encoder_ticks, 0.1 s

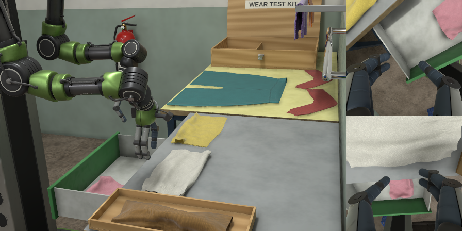R joints -5 6 87 40 -89 96, 502 -112 875, 0 0 -100, -1 -100 0, 59, tips 0 -39 146, 12 37 146, -12 38 146. L joints 0 -20 114 31 -108 53, 326 168 876, 18 0 -98, -63 -77 -12, 59, tips 0 39 145, 12 -38 147, -12 -38 147. Torso joints 745. Base. Camera 974 -1205 1405, -32 89 -34, 95 32 -5
1988,2119,3035,2499,1039,3145,59,0,-39,146,12,37,146,-12,38,146,2050,1817,3341,2401,816,2652,59,0,39,145,12,-38,147,-12,-38,147,745,0,0,2048

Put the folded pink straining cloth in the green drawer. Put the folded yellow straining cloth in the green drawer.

1987,2160,2983,2499,1050,3138,60,0,-39,146,12,38,146,-12,38,146,2115,1917,3266,2436,797,2738,60,0,39,145,12,-38,147,-12,-38,147,745,0,0,2048
